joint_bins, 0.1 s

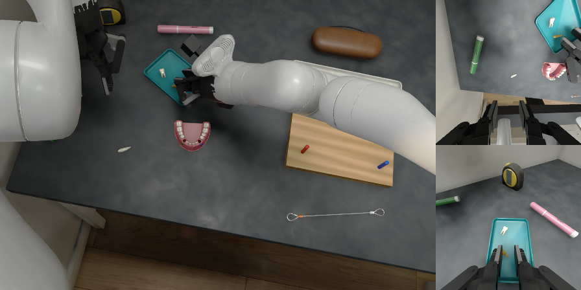R joints 35 58 -5 75 -42 8 54, 659 188 48, 43 52 -74, 77 -64 0, 20. L joints 1 56 13 44 -12 107 5, 583 345 170, -44 -9 -89, 7 -100 6, 36. Camera 260 195 794, 32 -8 -94, -1 -100 9

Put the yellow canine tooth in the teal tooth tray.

128 128 128 128 128 128 128 58 128 128 128 128 128 128 128 108
